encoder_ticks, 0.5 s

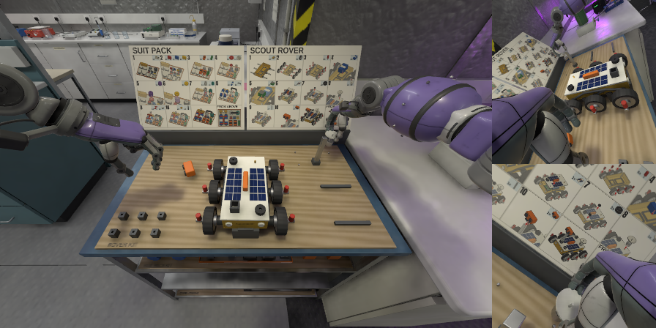R joints 108 39 -88 51 80 -48 13, 711 -319 944, 0 0 -100, 100 3 0, 46, tips 15 14 124, 24 75 125, 6 76 125, -10 41 57. L joints 83 72 -47 113 100 -70 -24, 452 241 1030, 0 0 -100, -50 87 0, 39, tips 15 -19 124, 24 -74 126, 6 -74 125, -10 -40 66. Torso joints 438. Base. Head 0 45. Camera 165 0 1324, 71 0 -70, 0 -100 0
3274,2494,1048,2626,2953,1503,2195,46,15,14,124,24,75,125,6,76,125,-10,41,57,2991,2868,1509,3334,3187,1249,1776,39,15,-19,124,24,-74,126,6,-74,125,-10,-40,66,438,0,0,2048,2049,2556

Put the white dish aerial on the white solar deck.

3340,2479,1076,2726,3007,1418,2102,30,16,35,120,23,66,123,6,66,122,-10,43,56,2993,2869,1510,3336,3188,1248,1777,40,16,-19,124,24,-74,126,6,-74,125,-10,-40,66,437,0,0,2048,2049,2556
